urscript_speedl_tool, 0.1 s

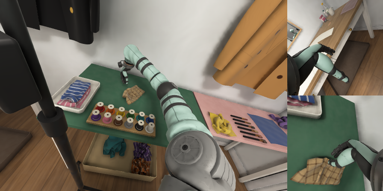R -5 426 601, 32 89 -33, -48 45 75, 16, tips 13 25 105, 18 54 106, 3 53 105. L -539 329 31, 0 100 0, 89 0 -46, 81, tips 13 10 103, 18 -89 104, 3 -89 105. Base. Head -55 30. Camera 497, 17 63 76, 97 -26 0

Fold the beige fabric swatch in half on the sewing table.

speedl(in_tool([0.000, 0.000, 0.000, -0.02, 0.00, 0.06]), a=5) # right
rq_move(205) # right
set_thumb([0.000, 0.000, 0.000]) # right
set_index([0.000, 0.000, 0.000]) # right
set_middle([0.000, 0.000, 0.000]) # right
speedl(in_tool([0.000, 0.000, 0.000, 0.00, 0.00, 0.00]), a=5) # left
rq_move(0) # left
set_thumb([0.000, 0.000, 0.000]) # left
set_index([0.000, 0.000, 0.000]) # left
set_middle([0.000, 0.000, 0.000]) # left
set_base([0.000, 0.000, 0.00])
set_head([0.00, 0.00])
